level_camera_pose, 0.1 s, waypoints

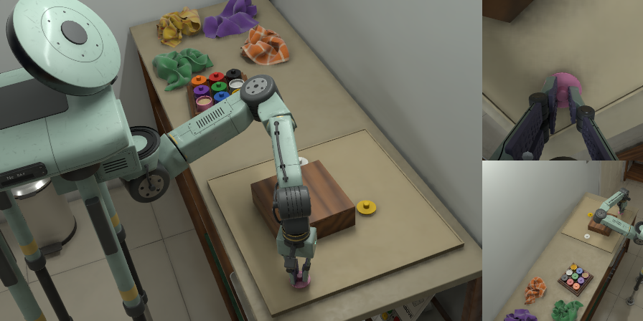R -1 1249 1001, 0 100 0, 96 0 -27, 13. Base. Camera 1290, -8 65 75, 99 12 0
R500812500500600500596500473013 B500500500

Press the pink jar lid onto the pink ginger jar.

R500805501500600500596500473000
